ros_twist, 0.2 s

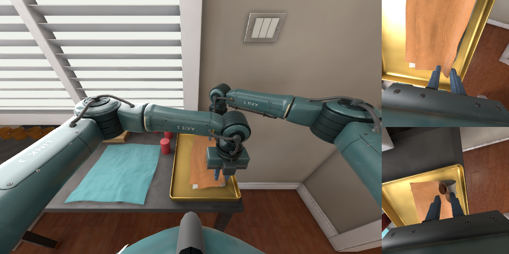R 538 -104 43, 0 0 -100, -1 -100 0, 23. L 349 -102 44, 1 -1 -100, -1 -100 1, 23. Base. Head 0 38. Camera 116 0 435, 79 0 -62, 0 -100 0

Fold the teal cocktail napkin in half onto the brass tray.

right_twist: {linear: {x: 0.000, y: -0.006, z: 0.003}, angular: {x: 0.00, y: 0.00, z: 0.00}}
right_gripper: {position: 0.033}
left_twist: {linear: {x: 0.001, y: -0.004, z: 0.003}, angular: {x: 0.00, y: 0.00, z: 0.00}}
left_gripper: {position: 0.026}
cmd_vel: {linear: {x: 0.000, y: 0.000}, angular: {z: 0.00}}
head: {pan: 0.00, tilt: 0.00}
